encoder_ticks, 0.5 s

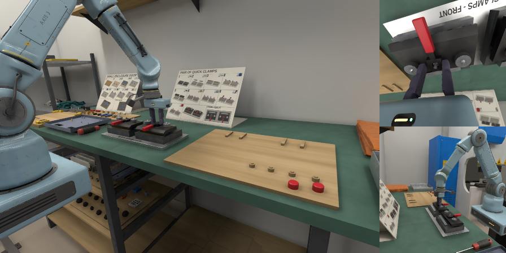R joints -6 31 -20 120 10 37 -38, 485 -78 82, 0 0 -100, 0 100 0, 33. Torso joints 539. Base. Camera -60 -630 267, 79 55 -28, 56 -83 -6
1985,2401,1817,3412,2158,2472,1617,33,539,0,0,2048

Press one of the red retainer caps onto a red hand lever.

2092,2360,1800,3389,2101,2539,1512,30,539,0,0,2048
